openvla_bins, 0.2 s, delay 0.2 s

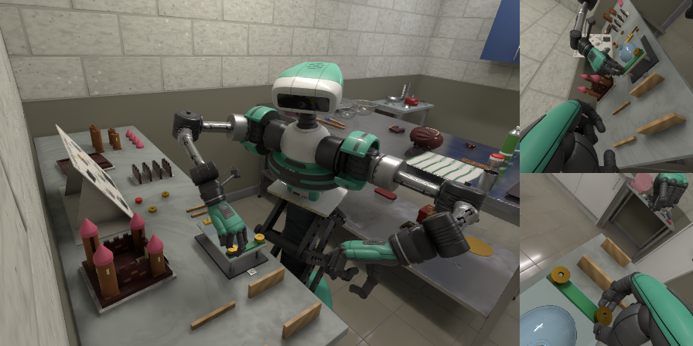R -78 207 841, -7 88 46, 73 36 -58, 22, tips 16 30 124, 24 66 125, 6 68 125, -10 41 58, -21 40 53. L 165 233 611, -41 89 19, 79 45 -41, 16, tips 17 -26 107, 17 -69 108, 6 -44 74, -10 -40 66, -21 -39 60. Base. Camera 658, 7 -89 -45

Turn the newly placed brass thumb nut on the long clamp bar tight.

128 128 128 123 181 155 19 128 128 128 128 128 128 128 128 128 128 129 127 128 129 127 128 128 128 128 128 128 41 128 128 128 128 128 128 128 128 128 128 128 128 128 128 128 128 128 128
